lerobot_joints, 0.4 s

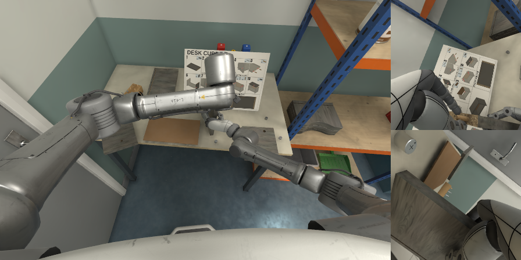R joints 18 34 -52 89 58 15 -111, 678 -129 929, 100 8 -1, -8 100 0, 11, tips 16 34 134, 25 61 135, 6 61 135, -11 61 131. L joints 63 12 -70 96 21 -82 39, 634 -140 1091, 28 26 -92, -71 70 -2, 3, tips 16 -36 135, 17 -65 136, 7 -47 79, -11 -43 71. Torso joints 899. Base. Head -5 56. Camera 127 -8 1585, 56 -5 -83, -9 -100 0
{"right_j1.pos": 18.4, "right_j2.pos": 33.8, "right_j3.pos": -52.2, "right_j4.pos": 89.3, "right_j5.pos": 57.6, "right_j6.pos": 15.5, "right_j7.pos": -110.9, "right_grip.pos": 11, "right_thumb_x.pos": 15.9, "right_thumb_y.pos": 34.1, "right_thumb_z.pos": 133.8, "right_index_x.pos": 24.8, "right_index_y.pos": 61.2, "right_index_z.pos": 135.5, "right_middle_x.pos": 6.0, "right_middle_y.pos": 61.5, "right_middle_z.pos": 135.2, "right_ring_x.pos": -10.8, "right_ring_y.pos": 61.2, "right_ring_z.pos": 131.3, "left_j1.pos": 63.0, "left_j2.pos": 11.9, "left_j3.pos": -69.8, "left_j4.pos": 95.8, "left_j5.pos": 21.5, "left_j6.pos": -82.2, "left_j7.pos": 39.1, "left_grip.pos": 3, "left_thumb_x.pos": 16.2, "left_thumb_y.pos": -36.5, "left_thumb_z.pos": 134.6, "left_index_x.pos": 17.0, "left_index_y.pos": -65.3, "left_index_z.pos": 136.0, "left_middle_x.pos": 7.0, "left_middle_y.pos": -46.5, "left_middle_z.pos": 78.9, "left_ring_x.pos": -11.0, "left_ring_y.pos": -43.3, "left_ring_z.pos": 70.6, "t1.pos": 898.5, "forward.pos": 0.0, "left.pos": 0.0, "turn_left.pos": 0.0, "pan.pos": -5.1, "tilt.pos": 55.9}

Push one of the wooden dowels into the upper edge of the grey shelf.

{"right_j1.pos": 18.5, "right_j2.pos": 33.9, "right_j3.pos": -52.5, "right_j4.pos": 89.0, "right_j5.pos": 57.6, "right_j6.pos": 15.8, "right_j7.pos": -110.7, "right_grip.pos": 1, "right_thumb_x.pos": 21.4, "right_thumb_y.pos": 90.1, "right_thumb_z.pos": 97.8, "right_index_x.pos": 18.5, "right_index_y.pos": 26.4, "right_index_z.pos": 114.5, "right_middle_x.pos": 5.4, "right_middle_y.pos": 44.6, "right_middle_z.pos": 126.2, "right_ring_x.pos": -11.2, "right_ring_y.pos": 52.9, "right_ring_z.pos": 127.7, "left_j1.pos": 65.1, "left_j2.pos": 11.9, "left_j3.pos": -69.2, "left_j4.pos": 95.6, "left_j5.pos": 23.4, "left_j6.pos": -82.8, "left_j7.pos": 39.1, "left_grip.pos": 3, "left_thumb_x.pos": 15.5, "left_thumb_y.pos": -35.8, "left_thumb_z.pos": 133.9, "left_index_x.pos": 17.1, "left_index_y.pos": -65.5, "left_index_z.pos": 136.3, "left_middle_x.pos": 7.0, "left_middle_y.pos": -46.8, "left_middle_z.pos": 80.6, "left_ring_x.pos": -11.0, "left_ring_y.pos": -43.3, "left_ring_z.pos": 70.8, "t1.pos": 899.0, "forward.pos": 0.1, "left.pos": 0.0, "turn_left.pos": 0.0, "pan.pos": -5.1, "tilt.pos": 55.9}
